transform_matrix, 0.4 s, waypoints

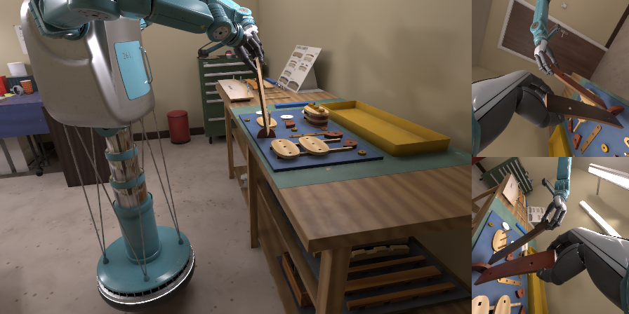R 571 -94 1155, 48 30 -82, 14 90 41, 37, tips 17 22 124, 21 80 125, 5 67 123. L 576 86 1160, 41 -30 -86, -5 93 -35, 37, tips 16 -19 124, 20 -78 125, 5 -64 122. Base. Camera 604 -1039 1266, -11 90 -41, 99 10 -5
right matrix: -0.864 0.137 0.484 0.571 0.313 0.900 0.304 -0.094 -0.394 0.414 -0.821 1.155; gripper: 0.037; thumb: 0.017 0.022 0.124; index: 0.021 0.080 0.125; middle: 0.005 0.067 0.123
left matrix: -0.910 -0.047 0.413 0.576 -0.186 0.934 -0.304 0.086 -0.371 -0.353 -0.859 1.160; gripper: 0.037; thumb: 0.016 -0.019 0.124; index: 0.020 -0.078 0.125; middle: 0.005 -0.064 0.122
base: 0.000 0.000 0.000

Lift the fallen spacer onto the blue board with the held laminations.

right matrix: -0.864 0.136 0.484 0.570 0.314 0.898 0.308 -0.089 -0.393 0.418 -0.819 1.155; gripper: 0.022; thumb: 0.022 0.052 0.114; index: 0.020 0.050 0.117
left matrix: -0.909 -0.048 0.413 0.576 -0.187 0.935 -0.301 0.111 -0.372 -0.351 -0.859 1.160; gripper: 0.022; thumb: 0.019 -0.047 0.118; index: 0.020 -0.051 0.118; middle: 0.005 -0.063 0.122
